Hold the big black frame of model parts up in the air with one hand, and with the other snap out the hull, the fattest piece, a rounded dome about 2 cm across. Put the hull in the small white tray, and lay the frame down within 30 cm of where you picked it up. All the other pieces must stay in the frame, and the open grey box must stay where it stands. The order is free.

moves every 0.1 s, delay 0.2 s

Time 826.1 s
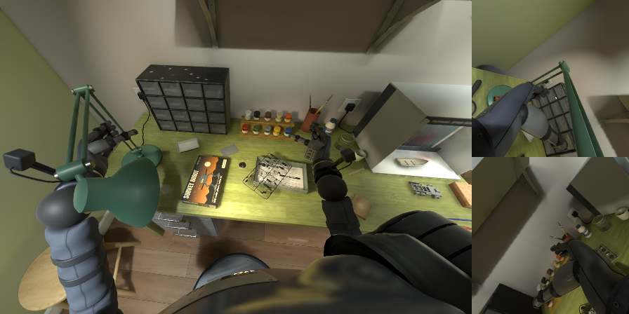C551 R561594357444499583583506556096t515488623i521606624m504606625r487607622l472604602e579626231 L420572333545500589588483455096t515512623i521394624m504394625r487393622l472396602e425630227

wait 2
Ri501500500r500489501l500498501
Ri502500500m501500500r500458494l502476507
Rm502500500r502436467l506446496
Rm502500500r503448447l507438468
Ri501500500r502476456l504462454
Rl502488462
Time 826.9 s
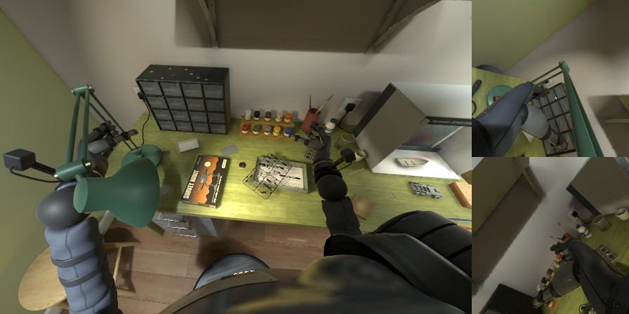C551 R561594357444499583583506556096t515488623i523605624m505606625r488564614l474578609e579626231 L420572333545500589588483455096t515512623i521394624m504394625r487393622l472396602e425630227

Rl500500484
Rt500501500i500499500m500499500r500501495l501500494
R499500500500499499500t500509501i500488501m500491500 L498500499
R498500500500498498500t500511501i500486501m500488500 L496501499
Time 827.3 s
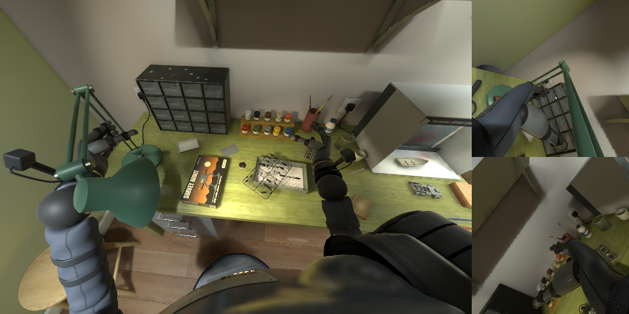C551 R561594357444499583583506556096t515488623i524605624m506606625r490540570l479539562e579626231 L420572333545500589588483455096t515512623i521394624m504394625r487393622l472396602e425630227

R495500500500496495500t500508501i500494500m500488500 L492502498
R491500501500493491500t500505500i500496500m500495500 L487503496
R488500502499491488500i500499500m501500500 L481504494
R487500501499489487500t500514501i500492501m500495500r500500498l500501499 L478505494
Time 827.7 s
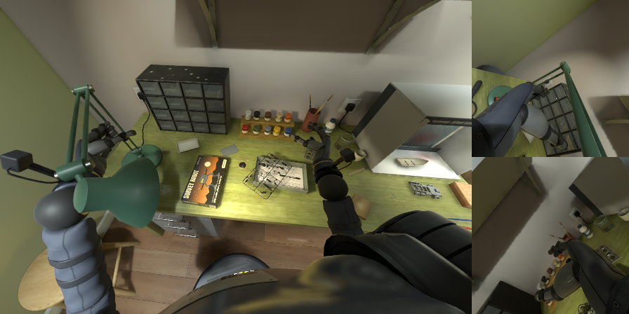C551 R559594357441501581581503559081t515498624i524593625m506595625r490540566l479539559e583625231 L419572333545500589588483455096t515512623i521394624m504394625r487393622l472396602e424630226

R487500501500489486500t500502500i500499500m500499500r500500499l500500501 L476506494
R487500502500489486500t500514500i500494500m500492499r500500498l500500499 L476506493
R486499502499489487500t500496500i500503500m500501500r500500501l500500501 L478505493
R486499501499489487500t500496500m500501500 L481505495
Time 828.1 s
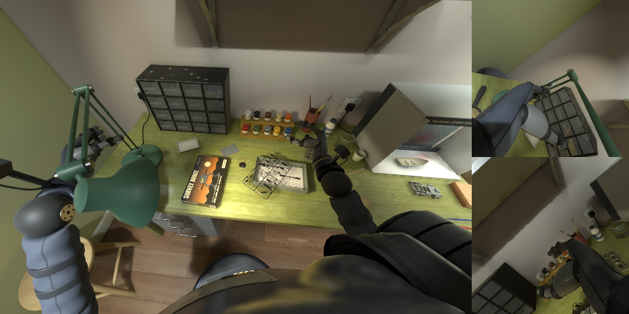C551 R554595357432512572572490569070t515505625i524589626m506592625r490540565l479539559e598618236 L411574330545500589588483455096t515512623i521394624m504394625r487393622l472396602e418628219

R487499501500489486500i500504500 L486504497e489494489
R486500502500488486500 L491502497
R486500502499488486500e532465528 L495501498
R486499502499489486500e529464529
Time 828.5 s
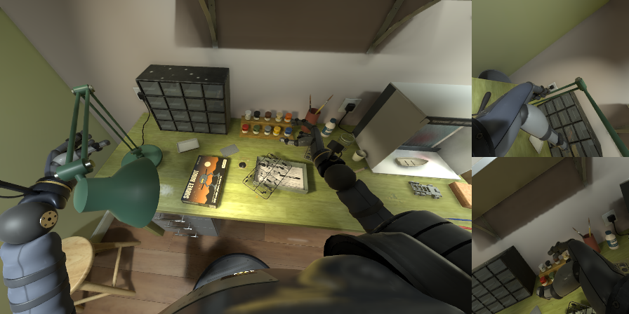C551 R547595357425529559554476581072t515504625i524591626m506591625r490540566l478539560e612608244 L401576328545500589588483455096t515512623i521394624m504394625r487393622l472396602e412625213

R485499502500489487500e524464530
R485499502500489487500
R485499502500489486500
R485499501500489486500
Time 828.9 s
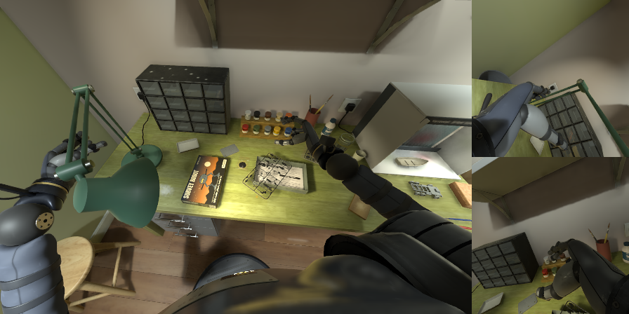C551 R541595358423546545533467588074t515503625i524592626m506591625r490540566l478539560e624593257 L400577327545500589588483455096t515512623i521394624m504394625r487393622l472396602e411625212

R486499499499489486500
R487498497499489486500
R488498494500489486500
R489497491500489486500
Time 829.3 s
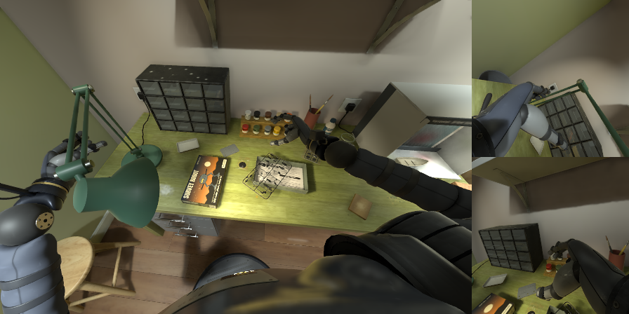C551 R535596358427559534513463592074t515503625i524592626m506591625r490540566l478539560e630575270 L400577327545500589588483455096t515512623i521394624m504394625r487393622l472396602e411625212

R491497489499489487500
R492497489499489487500
R491497489500489487500
R490498489500489486500
